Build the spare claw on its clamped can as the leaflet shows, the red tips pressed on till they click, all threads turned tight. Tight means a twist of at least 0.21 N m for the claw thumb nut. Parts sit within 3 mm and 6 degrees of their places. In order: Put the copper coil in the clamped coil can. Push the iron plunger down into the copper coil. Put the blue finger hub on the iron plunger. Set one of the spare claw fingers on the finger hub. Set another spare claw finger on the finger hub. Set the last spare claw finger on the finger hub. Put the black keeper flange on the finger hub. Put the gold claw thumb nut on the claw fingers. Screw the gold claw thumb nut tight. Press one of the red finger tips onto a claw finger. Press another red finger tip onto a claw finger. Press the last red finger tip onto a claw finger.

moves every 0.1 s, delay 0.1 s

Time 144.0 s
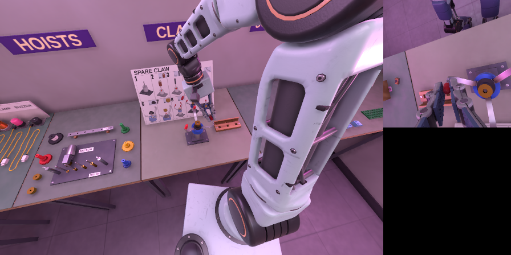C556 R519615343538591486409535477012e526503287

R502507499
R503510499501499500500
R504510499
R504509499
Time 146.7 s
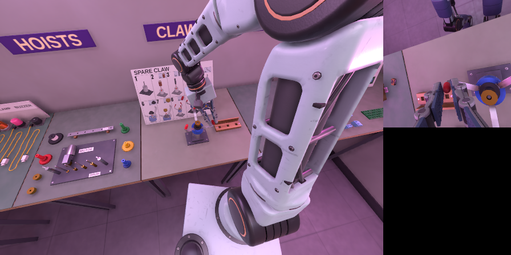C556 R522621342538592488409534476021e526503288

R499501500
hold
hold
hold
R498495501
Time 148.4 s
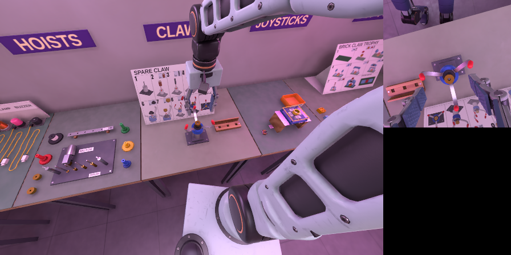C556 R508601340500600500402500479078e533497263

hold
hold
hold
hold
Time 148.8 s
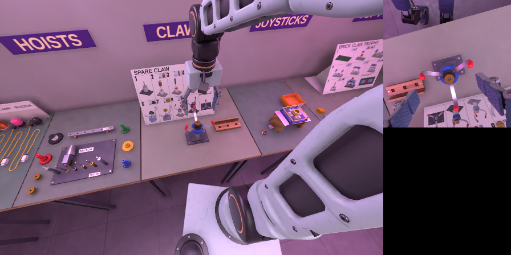C556 R508601341500600500402500479100e533497263

hold
hold
hold
hold
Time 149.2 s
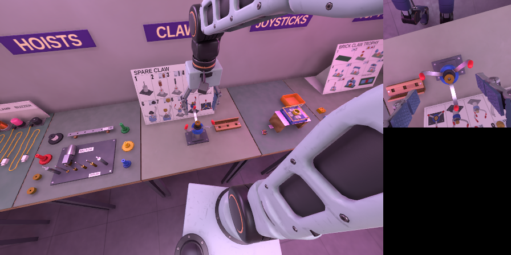C556 R508601341500600500402500479100e533497263

hold
hold
hold
hold
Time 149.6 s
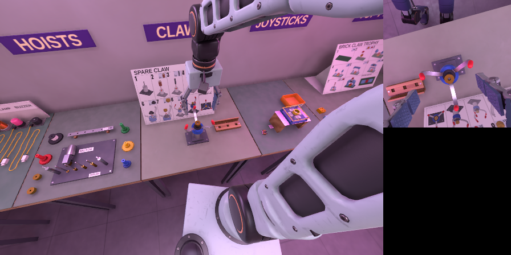C556 R508601341500600500402500479100e533497263

done
